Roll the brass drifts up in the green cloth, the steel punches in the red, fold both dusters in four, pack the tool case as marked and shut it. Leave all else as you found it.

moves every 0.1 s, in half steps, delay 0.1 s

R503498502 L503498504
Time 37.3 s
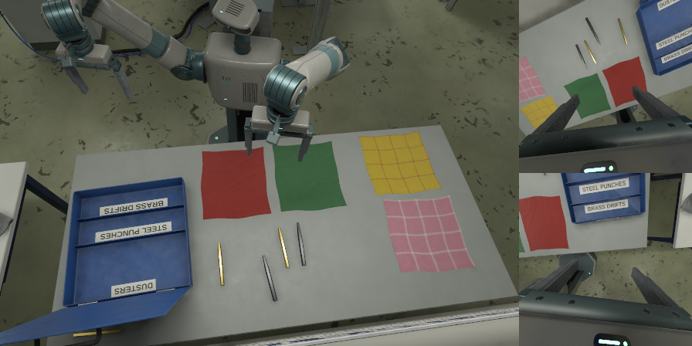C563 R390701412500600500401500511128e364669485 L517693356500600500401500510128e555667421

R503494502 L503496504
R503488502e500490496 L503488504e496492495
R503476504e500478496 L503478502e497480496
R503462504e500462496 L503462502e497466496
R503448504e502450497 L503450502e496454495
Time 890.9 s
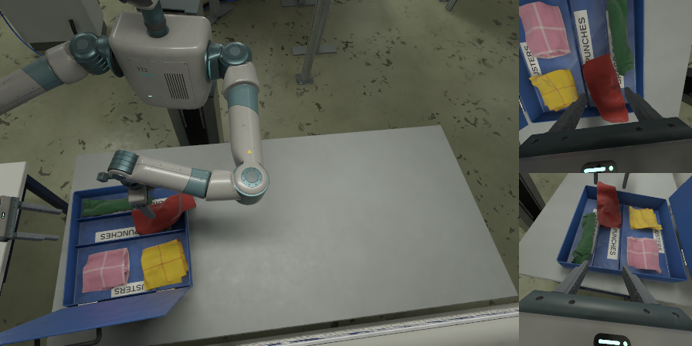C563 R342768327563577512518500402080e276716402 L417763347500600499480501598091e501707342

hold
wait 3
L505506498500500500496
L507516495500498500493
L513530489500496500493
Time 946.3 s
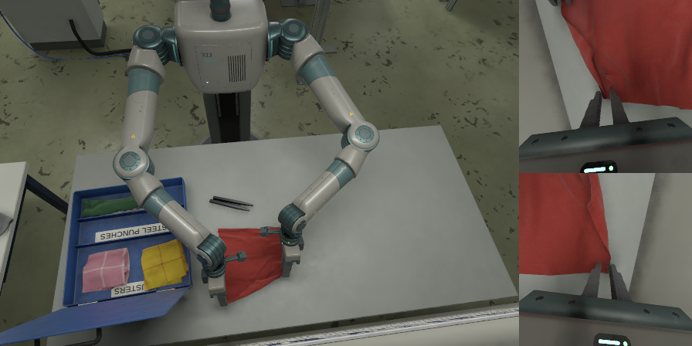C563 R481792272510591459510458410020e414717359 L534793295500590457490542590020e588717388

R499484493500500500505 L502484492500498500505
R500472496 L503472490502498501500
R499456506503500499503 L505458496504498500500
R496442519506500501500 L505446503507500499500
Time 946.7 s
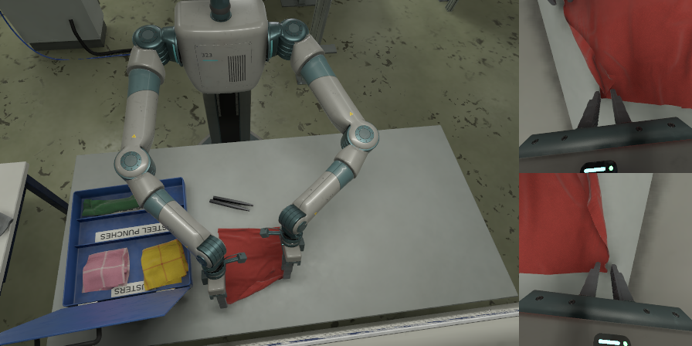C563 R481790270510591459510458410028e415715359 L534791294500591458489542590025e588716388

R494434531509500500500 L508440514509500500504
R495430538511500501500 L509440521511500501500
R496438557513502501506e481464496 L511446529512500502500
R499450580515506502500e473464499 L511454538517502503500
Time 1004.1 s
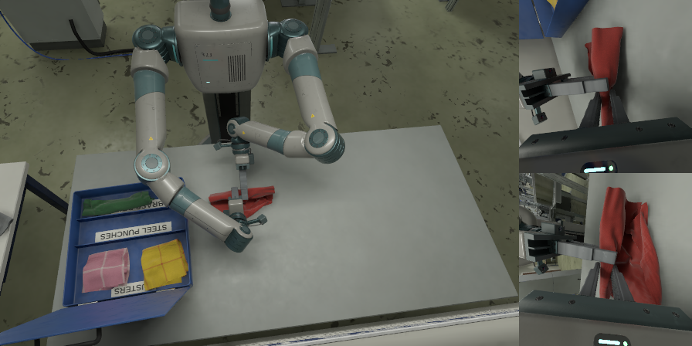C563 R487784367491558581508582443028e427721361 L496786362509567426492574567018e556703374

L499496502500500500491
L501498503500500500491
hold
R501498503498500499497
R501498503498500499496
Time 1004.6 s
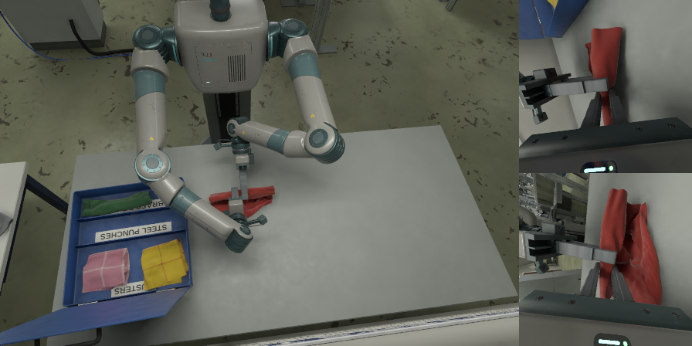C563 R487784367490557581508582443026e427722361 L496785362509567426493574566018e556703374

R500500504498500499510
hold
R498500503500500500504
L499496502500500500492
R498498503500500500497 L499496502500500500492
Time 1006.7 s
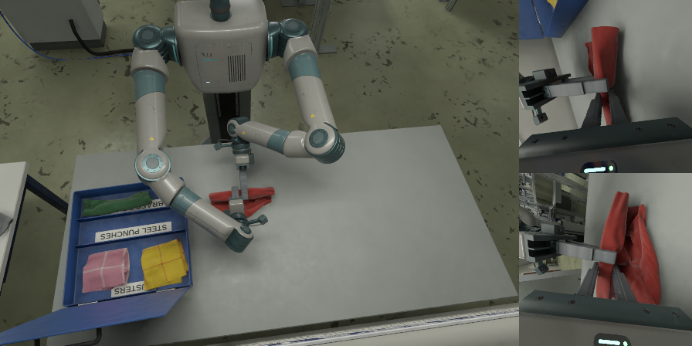C563 R487784367490558581507582443032e427722361 L496786362509567426493574567016e556703374

hold
L499496502
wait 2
R498498503500500500510
hold
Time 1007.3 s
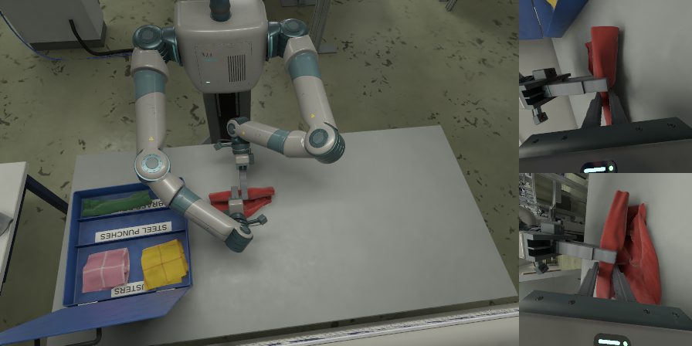C563 R487784367490558581507582443042e427722361 L496786362509567426493574567016e556703374

hold
R501498503
R501494498
R501488489498500499500
R499480477 L500496504502500501500
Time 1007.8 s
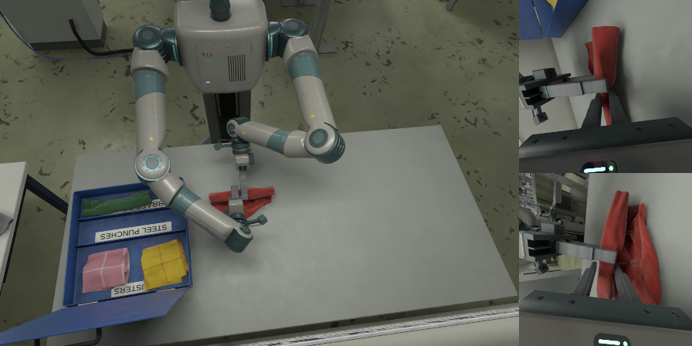C563 R487784367490557581507582443042e427721361 L496786362509567426493574567016e556703374

R500470463496500500500 L501494503503498502500
R492464457491500500500 L501494503505498503500e515484502
R482462454485500498500 L499494502508498502500
R466464458477500496500 L498496503512500502500
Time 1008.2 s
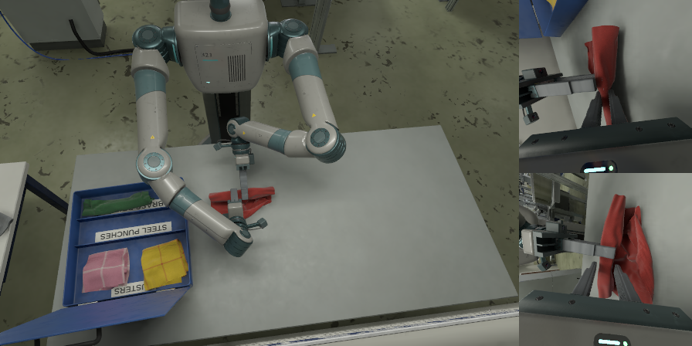C563 R486780361490560579508580440042e428718360 L497785362509569428492572569016e557701374

R447468468468500496500e421436486 L498496503515500502500
R430472477459500495503 L497498505519500504500
R422474484455500495500 L497498505519500504500
R423478489453500494500 L499498506520500505500
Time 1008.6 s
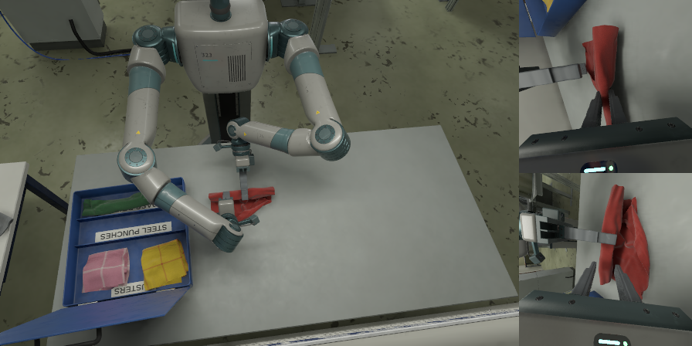C563 R477776356492574566509567426045e414708358 L496786362508575435491566575016e560698375

R434480495454500493500 L499498506525500505500
R450486499456500493500 L499500506529500505500
R469490501458500493500 L501502507537500504500
R483496502462500495500e443458512 L501502507543500506500
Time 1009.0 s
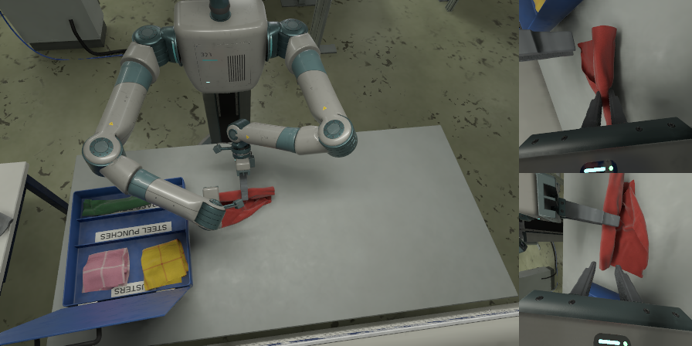C563 R468773355494588546511547412045e396699360 L496786363507584447490554584016e565695377

R492498502463500496503e457464511 L501502507546500507500e543468517
R496498503463500496500 L498500508548500508500
R498498503463500496500 L497500510548500508500
R498498503463500496500 L497498510548500508500
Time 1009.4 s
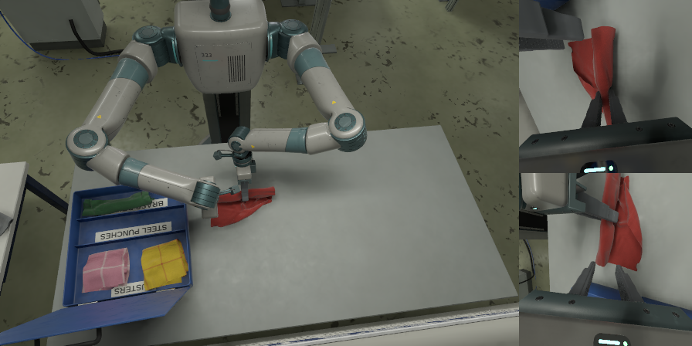C563 R467773355496596528512528405048e390693361 L497787364505595469489531594016e571690379

R498498503463500496500 L497498510546500507500
R500498504464500494500 L497494510546500507500
R499498506463500493500 L497494510546500507500
R501498507463500493503 L500494509546500507500
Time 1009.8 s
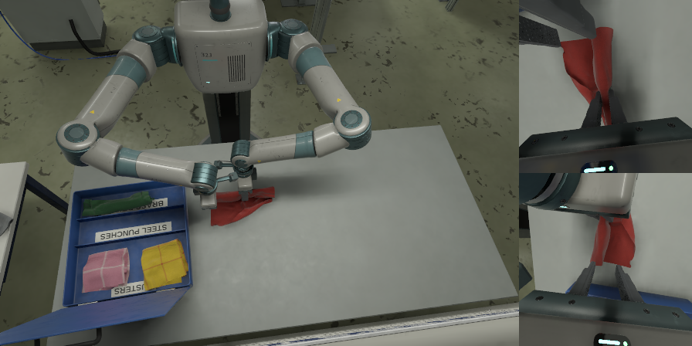C563 R467774355499600509512509401048e385690363 L496787365501600494488506599016e574690380

R501498507462500495500e490478506 L499494511548500508500
R502498505463500496500 L499494511548500508500
R502498505463500496500 L499492511548500508500
R502496505463500496503 L498492508546500507500
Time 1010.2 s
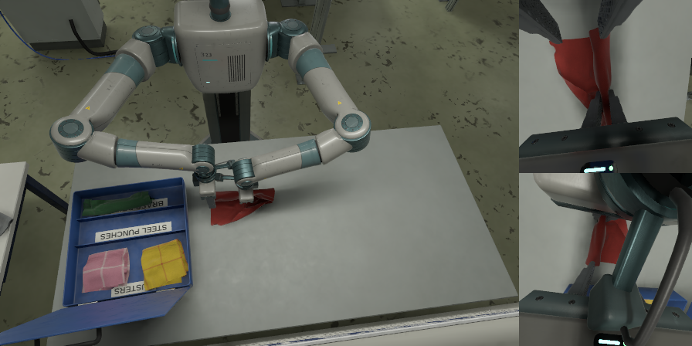C563 R467774356501599489512489401051e384687364 L496787366498598520488480597016e574695380

R502496505463500496500 L498492508546500507500
R503496506463500496500 L498490508546500507500e470544488
R507496508463500496500 L499490511547500506500e461546487
R518500517461500496500 L500490509547500506500e458550488
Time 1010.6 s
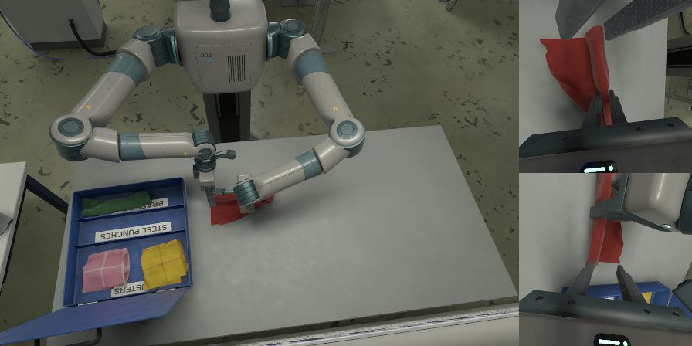C563 R467774356504595470512470405054e385686364 L496786367495590543489456589016e571702378

R535502528457500494500 L498490508544500507500e455550486
R552510543455500495504 L498492508543500508500e452552487
R564514549453500494500 L500494509542500507500e451552489
R570512551451500493500 L501490507542500507500e447552489
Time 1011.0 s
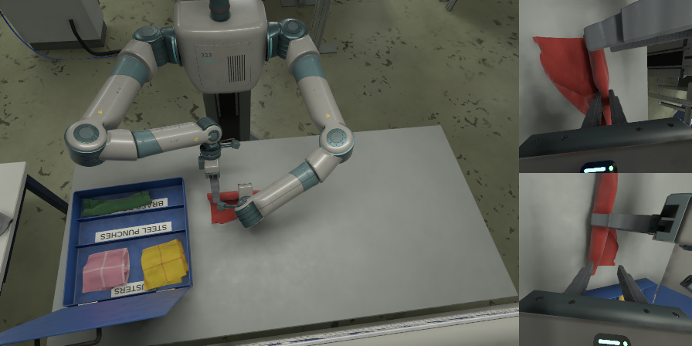C563 R473775361505586449511449415058e398690360 L496785368492577563491436576016e565709377

R572512552452500492500 L501492507540500506500e445556492
R567510549457498492500e662556497 L501492507538500505500e446550495
R557506541464500494500e648530505 L499492506532500504500
R540504531475500495500e612506508 L499492506521500503500
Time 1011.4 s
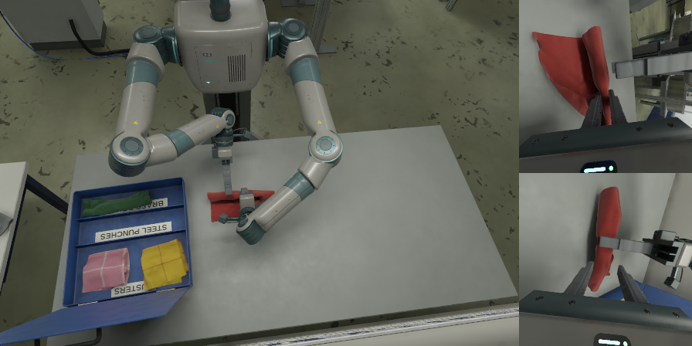C563 R484777367509572431509430429058e423698358 L496785368490562578493422562016e557716376

L498494503
hold
R502500505 L498498503502500501500
L499498502
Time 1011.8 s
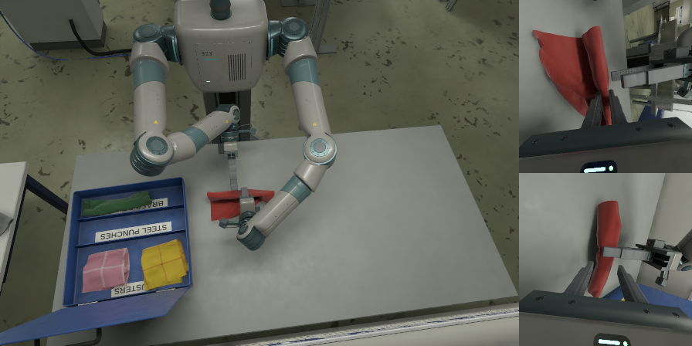C563 R486777370509567426507426433058e432698359 L496784369490558581493419558016e555718376

L499496502502500501500
hold
L501496503
hold
hold
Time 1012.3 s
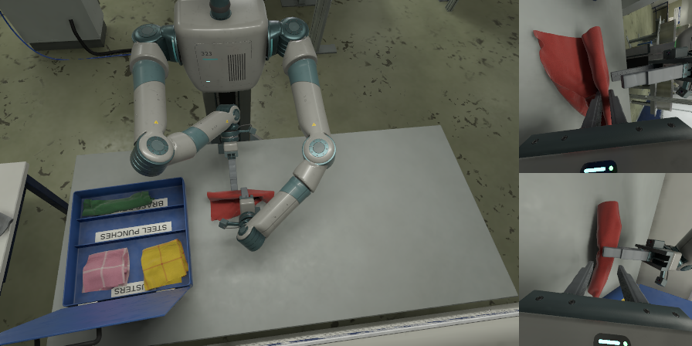C563 R486777370509567427508426433058e432698359 L496784368490557581493418557016e555718376

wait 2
R500508496497500501500 L499496502
R502518488
R503528479
R502532471
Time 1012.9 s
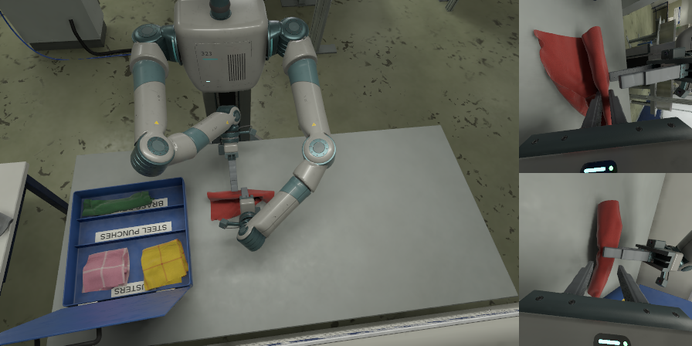C563 R487779368509567426508425434058e432699359 L496784368489557581493418557016e555718376

R502530467
R501528469500498500494
R503522474
R502516480500500500484
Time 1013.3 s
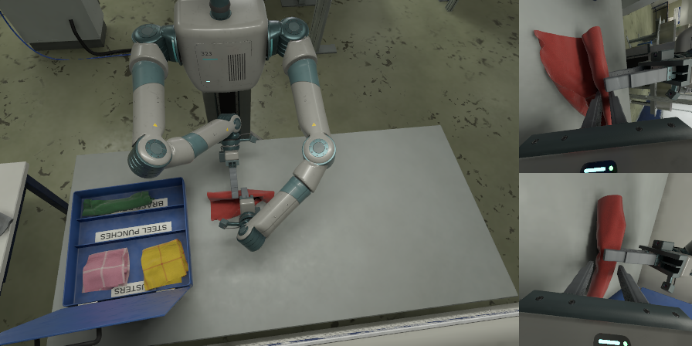C563 R487784363509567426508425434052e429701359 L496784368489557581493418557016e555718376

R502508488
R501502494
hold
hold
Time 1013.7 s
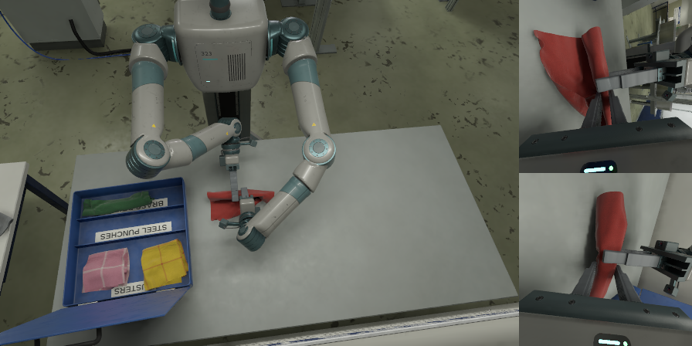C563 R488785361509567426508425434042e429701359 L496784368490557581493418557016e555718376

hold
R499496502500500500490
hold
R499498502
hold
